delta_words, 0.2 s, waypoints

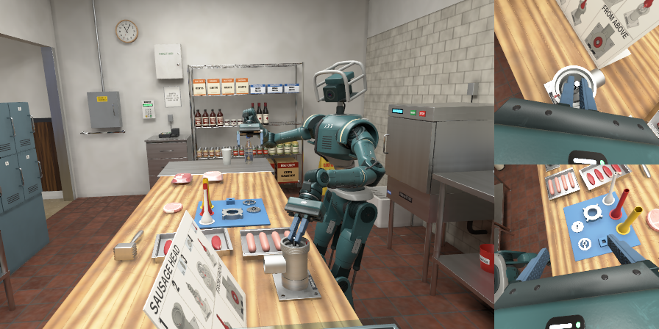R 9 260 1733, 0 70 -71, -100 0 0, 110. L 126 414 897, -42 69 -59, -81 1 58, 11. Base. Camera 567, -1 21 98, 100 3 0

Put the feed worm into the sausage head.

R left 3 down 13 near 11 ccw 2 close 15 L right 1 down 2 away 1 cw 1 open 14 B500500500
